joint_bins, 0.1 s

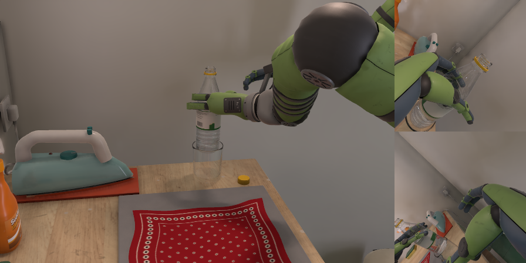R joints 7 37 -3 105 -75 -47 108, 715 -119 196, 10 96 -26, 99 -10 0, 105, tips 15 -19 143, 23 101 143, 6 101 144. L joints 24 48 45 117 19 -61 20, 762 77 202, 73 -62 -29, -65 -76 -1, 55, tips 14 -5 146, 23 -73 144, 6 -78 144. Torso joints 493. Camera 187 957 543, 53 -76 -38, -81 -58 1

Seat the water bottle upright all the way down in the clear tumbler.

128 128 128 128 128 128 128 228 128 128 128 128 128 128 128 128 128 128 132 126 128 123 125 130 87 128 128 128 128 128 128 128 128 128 128
